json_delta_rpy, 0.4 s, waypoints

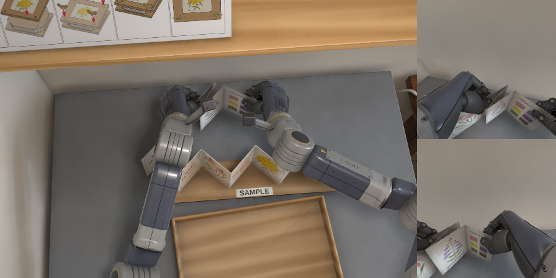R 667 -65 119, 44 41 -80, 84 -51 20, 0, tips 16 40 123, 20 51 125, 4 49 124, -12 47 121, -28 49 109. L 683 54 122, 25 -54 -80, -92 -40 -2, 0, tips 15 -41 124, 21 -53 126, 4 -51 125, -11 -47 120, -28 -50 110. Base. Camera 180 133 1229, 34 -7 -94, -20 -98 0

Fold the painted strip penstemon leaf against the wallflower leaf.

{"right": {"position": {"x": -27.9, "y": -30.5, "z": 0.2}, "rotation": {"roll": 0.4, "pitch": -0.1, "yaw": -4.5}, "thumb": {"thumb_x": 1.0, "thumb_y": 32.0, "thumb_z": -18.0}, "index": {"index_x": -2.2, "index_y": -25.0, "index_z": -14.0}, "middle": {"middle_x": 0.6, "middle_y": -8.7, "middle_z": -5.0}, "ring": {"ring_x": 0.0, "ring_y": -0.2, "ring_z": 0.9}, "little": {"little_x": 0.1, "little_y": 0.0, "little_z": 0.0}}, "left": {"position": {"x": -2.9, "y": -4.6, "z": -1.0}, "rotation": {"roll": 4.2, "pitch": -7.1, "yaw": -0.9}, "thumb": {"thumb_x": 2.4, "thumb_y": -33.6, "thumb_z": -18.3}, "index": {"index_x": -2.9, "index_y": 29.0, "index_z": -16.0}, "middle": {"middle_x": 0.1, "middle_y": 1.7, "middle_z": -0.4}, "ring": {"ring_x": 0.1, "ring_y": 0.8, "ring_z": -0.4}, "little": {"little_x": 0.1, "little_y": 0.1, "little_z": -0.1}}}
